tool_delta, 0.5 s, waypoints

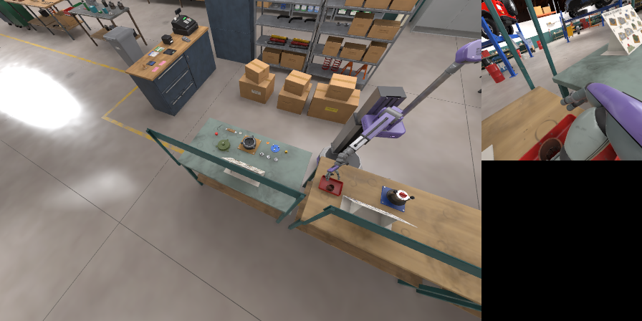R 749 1495 562, 7 57 -82, -100 0 -8, 90, tips 15 -5 122, 24 100 120, 6 101 123, -8 32 78, -18 32 70. Base. Camera 1626, -8 88 47, 100 9 0

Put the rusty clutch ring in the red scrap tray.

R507500474500500500501t500500500i500500500m500500500l500500500 B500500500
